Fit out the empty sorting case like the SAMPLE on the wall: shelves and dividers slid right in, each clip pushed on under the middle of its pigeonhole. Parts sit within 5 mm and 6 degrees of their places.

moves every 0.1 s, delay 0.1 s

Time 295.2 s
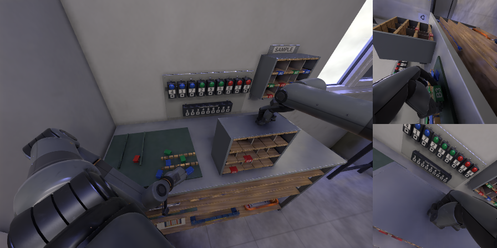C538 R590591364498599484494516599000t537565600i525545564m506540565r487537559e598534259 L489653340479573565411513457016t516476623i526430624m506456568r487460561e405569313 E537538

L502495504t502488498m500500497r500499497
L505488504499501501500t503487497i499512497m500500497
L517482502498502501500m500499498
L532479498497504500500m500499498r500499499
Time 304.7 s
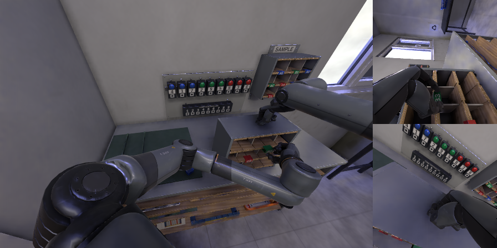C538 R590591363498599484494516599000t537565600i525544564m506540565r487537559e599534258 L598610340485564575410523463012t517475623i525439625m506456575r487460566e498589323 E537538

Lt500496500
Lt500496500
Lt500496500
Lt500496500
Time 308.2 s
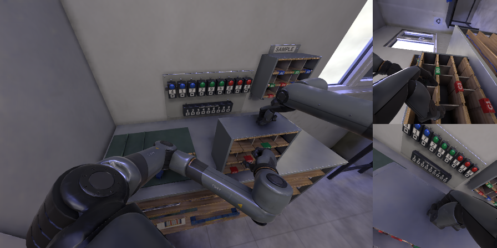C538 R590591363498599484494516599000t537564600i525545563m506540565r487537559e599534258 L567607330482566573416528454033t517487623i527419625m506456575r487460567e478596327 E537538

L446499500500486500500e468528481
Rt500482516i500499500 L446500503500484500500e467551453
R502526498 L444501506500481501500e468555438
Rt499483516 L442501509501478502500e471543438
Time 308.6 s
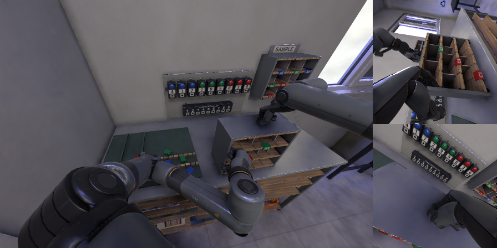C538 R590591363498599484494516599000t537565599i525545563m506540565r487537559e599534258 L541606328470567568427529439034t517488623i527419625m506456575r487460567e462609318 E537538

L442501512501477502500e475529444
L442501514501476502500e478520451
Rt500483515i500499500 L442501515501475502500e483515454
L443502516501474502500e489512452
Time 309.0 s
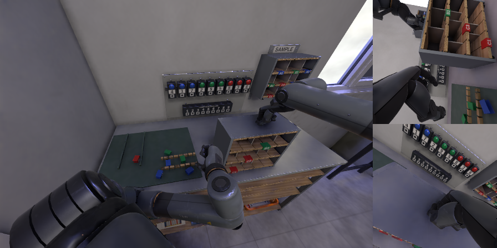C538 R590591363498599484494516598000t536564600i525545563m506540565r487537559e599534258 L514605331450567555450529418034t517488623i527419625m506456575r487460567e451623294 E537538

L443503517501473502500e496510448
L443504517500473502500e503507448
L441507516500472502500e501503463
L441510515500472501500
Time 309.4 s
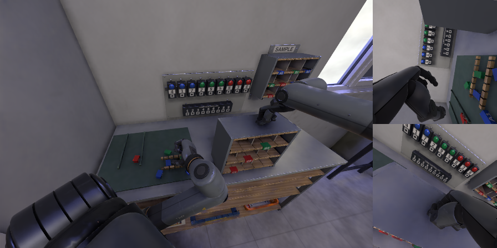C538 R590591363498599484494516598000t537564599i525544564m506540565r487537559e599534258 L488605336432566532485529406034t517488623i527419625m506456575r487460567e448627272 E537538

L442513513500471500500
Rt500484515 L442516511500471499500
L443518509500471498500
L442521507500470497500
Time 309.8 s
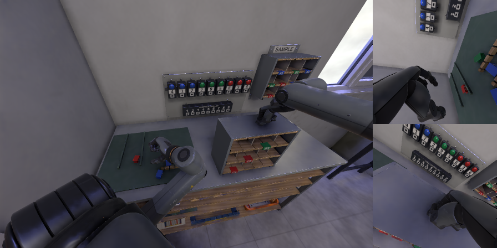C538 R590591363498599484494516598000t537564599i525544564m506540565r487537559e599534258 L461610338426567500526529408034t517488623i527419625m506456575r487460567e446627266 E537538

L444523506500471496500
L443525504501471495500
L444527502501471495500e509502501
L445529501500471494500e511502506
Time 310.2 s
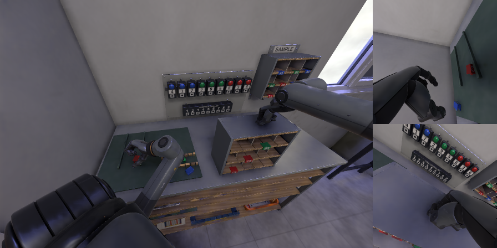C538 R590591363498599484494516598000t537564599i525544564m506540565r487537559e599534258 L436620338438572470565526429034t517488623i527419625m506456575r487460567e447627264 E537538

L446532499500471493500e509502512
Rt500485515 L446533497501471493500e506501516
Ri500499500 L447534496501472493500e503500519
L454532496501475494500
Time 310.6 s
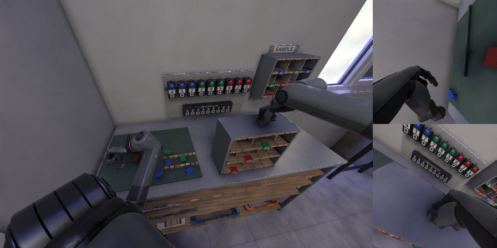C538 R590591363498599484494516599000t537564599i525544564m506540565r487537559e599534258 L412632335464578448592518464034t517488623i527419625m506456575r487460567e451628269 E537538

L466525497501481495500
L480516499501489497500
L492508501501495499500
hold
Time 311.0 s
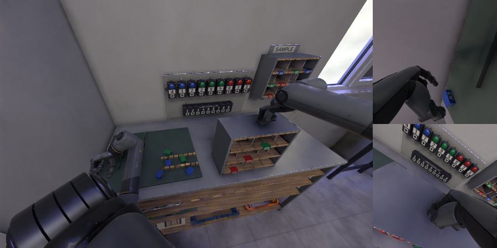C538 R590591363498599484494516598000t537564599i525544564m506540565r487537559e599534258 L397643333487580442599511493034t517488623i527419625m506456575r487460567e450627276 E537538

hold
Rt500485515
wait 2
L502499502
L502498502
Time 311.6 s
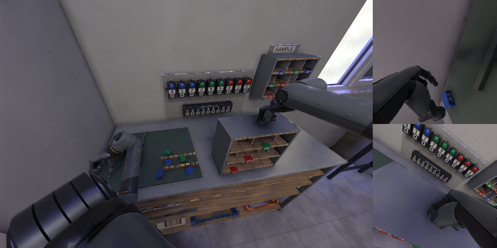C538 R590591363498599484494516598000t537565599i525544564m506540565r487537559e599534258 L396643333488581442599511494034t517488623i527419625m506456575r487460567e450627276 E537538

L502499502
L502500503
hold
hold
L502504503499501500500
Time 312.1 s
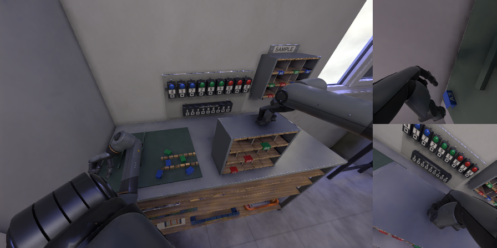C538 R590591363498599484494516598000t537565599i525544564m506540565r487537559e599534258 L396642332488581442599511494034t517488623i527419625m506456575r487460567e450627276 E537538

L502509502
L501514501
L501517499500501500500
L501518498
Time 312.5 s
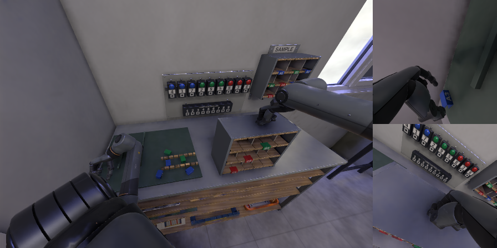C538 R590591363498599484494516598000t537565599i525544564m506540565r487537559e599534258 L396646331487581442599510493034t517488623i527419625m506456575r487460567e450627275 E537538

L501516497
Ri500499501 L501513498
Ri500499500 L501509500
hold
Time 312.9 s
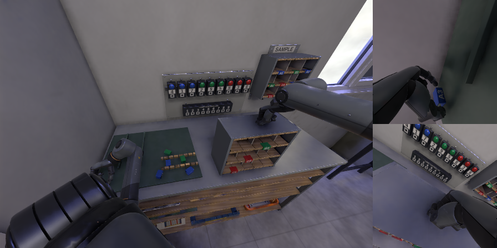C538 R590591363498599484494516598000t537565599i525544564m506540565r487537559e599534258 L395653329487581442599510492034t517488623i527419625m506456575r487460567e452628271 E537538

hold
L502501503t500496500i500503500
Rt500486515 Lt500494500i500505500
hold
Lt500496500i500505500
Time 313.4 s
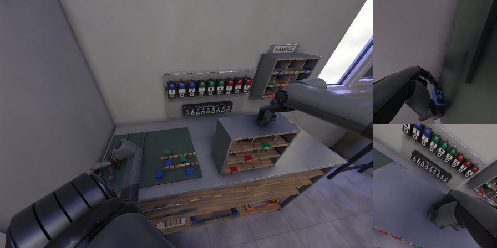C538 R590591363498599484494516598000t537565599i525544564m506540565r487537559e599534258 L395653329487581443599510492028t517484623i526423625m506456575r487460567e452628271 E537538

Lt500497500i500504500
Ri500500501 Lt500497500i500504500
Ri500501500 Lt500497500i500504500
Rt500485514i500500499 Lt500496500i500504500
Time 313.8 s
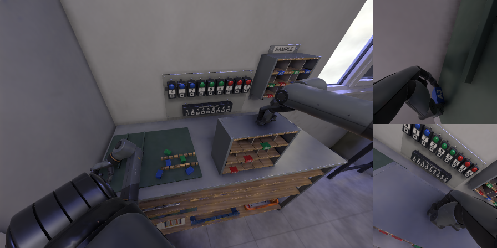C538 R590591363498599484494516598000t537565599i525544564m506540565r487537559e599534258 L395653329487581443599510492023t517481623i526427625m506456575r487460567e452628271 E537538

Ri500499501 Lr500500499
Lt501493499i500507499m500500497r500500497
Ri500499501 Lt501491498i499509498
Lt501491498m500500497r500500497
Ri500500499 Lt501489498i499511497m500500497r500500497
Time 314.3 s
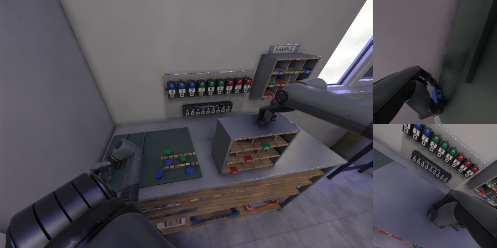C538 R590591363498599484494516598000t537565599i525544564m506540565r487537559e599534258 L395653329487581443599510492019t517478623i526430625m506456572r487460564e452628271 E537538

Rt500485515 Lt501492499i499507499m500500497r500500497
Ri500499500 Lm500500497r500500497
Ri500499501 L502499503i499507499m500500497r500500497
L502493503i499508498m500500497
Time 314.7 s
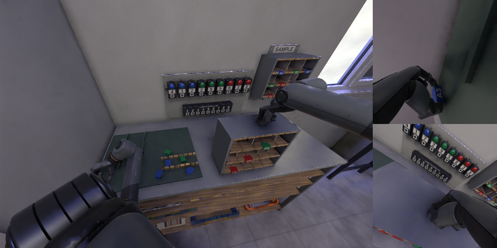C538 R590591363498599484494516598000t537565599i525545563m506540565r487537559e599534258 L395653329487581443599510492018t516477623i526431625m506456569r487460561e452628271 E537538

L503486504499502501500t501490499i499510498m500500497r500499497
L505484509500510502500m500500497
L506486514500520503500t502489498m500500497
L507493517500528504500m500499498r500499499
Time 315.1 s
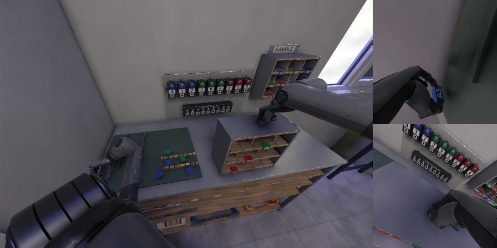C538 R590591363498599484494516598000t537565599i525544564m506540565r487537559e599534258 L395648330482581444598511486017t516477624i525431625m506456566r487459558e451628269 E537538

L509500519501532505500t503487497i499511497
L515503518501534504500t503487497i499513497r500498499e477492459
L523502515500534503500t502486497i499514496e459484457
L535501511498534502500e453477461
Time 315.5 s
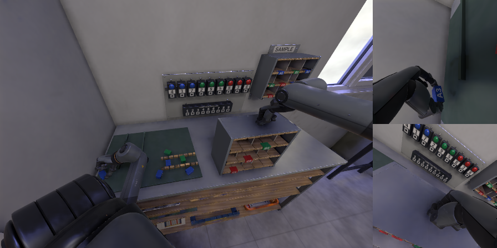C538 R590591363498599484494516598000t537565599i525544564m506540565r487537559e598534258 L398646337454580460581518443017t516476623i525431625m506455564r487458557e445626255 E537538

L548501507497534501500e450472469
L559500502496533499500e458474477
L564499499494532498500e474481484
L566498499494530499500e486488490
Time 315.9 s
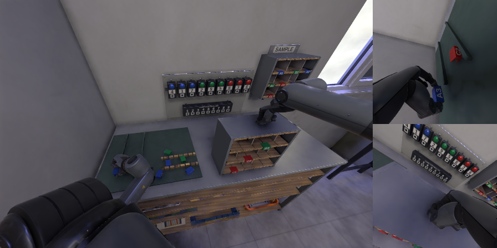C538 R590591363498599484494516598000t537565599i525544564m506540565r487537559e599534258 L416645340439578485542517411016t516476623i525432624m506455564r486457556e426616242 E537538

Rt500484515 L565497498494528499500e491493497
L563496498494526498500e493497503
L562497498494525498500e496501509
R501526499t499484516 L562498498493524498500e500506514
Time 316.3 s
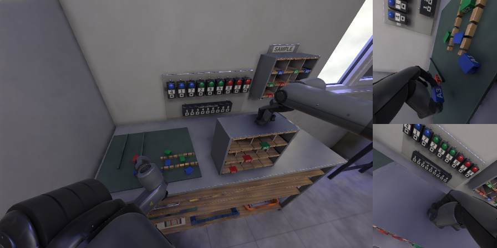C538 R588591363498599484494516598000t537565599i525544564m506540565r487537559e597534259 L443643338438578506501508400016t516476623i525432624m506455564r486457556e420612241 E537538

L564496497493524498500e503509518
L567495496494524499500e507512522
L566496496494523499500e513514524
L564496496493522499500e518515526
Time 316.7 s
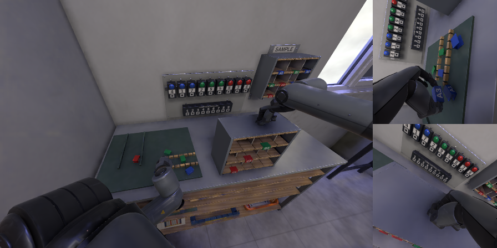C538 R590591363498599484494516599000t537565599i525544564m506540565r487537559e598534258 L471640336444580521465500406016t516476623i525432624m506455564r486457556e423616248 E537538

L564496496493521498500e523516528
L565496496493521498500t504486497
L565496496493521499500
L565496496493521499500
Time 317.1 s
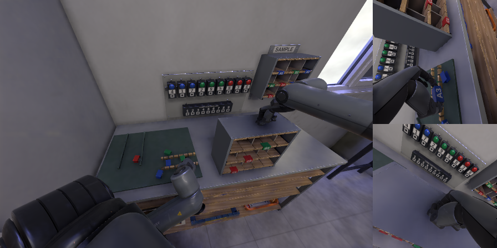C538 R590591363498599484494516599000t537565599i525544564m506540565r487537559e599534258 L502638332456584531434493425017t516476623i525432624m506455564r486457556e437624263 E537538

Rt499484515 L563496496493521499500
L564495496493521498500e536506531
L564496497494520498500e536502533
L564496498494519498500e534498541
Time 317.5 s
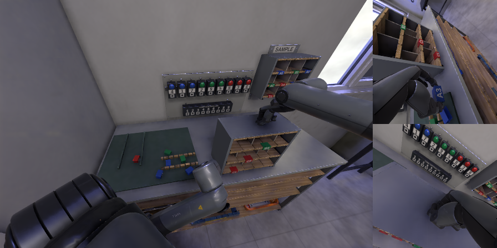C538 R590591363498599484494516599000t537565599i525544564m506540565r487537559e599534258 L526635329466587535416488447017t517477623i525432624m506455564r486457556e449627273 E537538

L564495497494519498500e534494543
Rt499483515 L564495498494519498500e534488543
L564495498495519498500e537485538
L564494499495518498500e537481537
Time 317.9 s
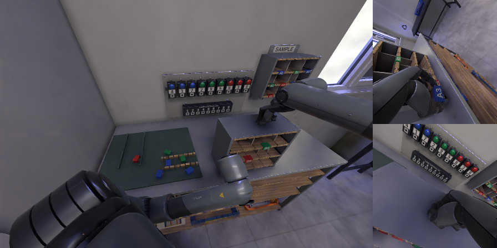C538 R590591363498599484494516599000t537565599i525544564m506540565r487537559e599534258 L557632326479591536403487478017t517477623i525432624m506455564r486457556e469623295 E537538

L564494499495517498500e537476537
Rt500484515 L565493500496517498500e537470537
L565493500496516497500e537466534
L564492502497514497500e537462530
